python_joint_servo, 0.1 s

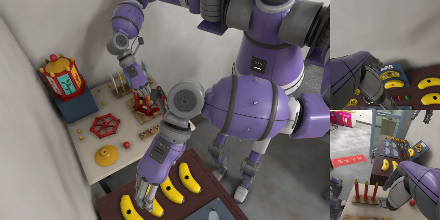R joints 102 98 -105 115 125 -55 -48, 290 -316 975, -27 20 -94, 60 80 0, 10, tips 15 29 124, 16 65 125, 6 44 72, -10 40 65. L joints 111 16 -84 80 -123 81 -115, 605 -7 1113, 0 0 -100, -100 0 0, 96, tips 15 12 123, 21 -106 124, 4 -106 125, -13 -107 122. Torso joints 487. Base. Camera 759 192 1632, -48 -46 -75, -61 79 -8
right.servo_j([1.781, 1.714, -1.826, 2.015, 2.177, -0.961, -0.843])
right.gripper.move(0.010)
right.move_thumb(0.015, 0.029, 0.124)
right.move_index(0.016, 0.065, 0.125)
right.move_middle(0.006, 0.044, 0.072)
right.move_ring(-0.010, 0.040, 0.065)
left.servo_j([1.929, 0.285, -1.460, 1.404, -2.138, 1.411, -2.008])
left.gripper.move(0.096)
left.move_thumb(0.015, 0.012, 0.123)
left.move_index(0.021, -0.106, 0.124)
left.move_middle(0.004, -0.106, 0.125)
left.move_ring(-0.013, -0.107, 0.122)
torso.move(0.487)
base.move(0.000, 0.000, 0.000)

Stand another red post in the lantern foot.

right.servo_j([1.741, 1.653, -1.829, 2.099, 2.105, -0.845, -0.724])
right.move_index(0.015, 0.064, 0.125)
right.move_middle(0.006, 0.044, 0.074)
right.move_ring(-0.010, 0.040, 0.066)
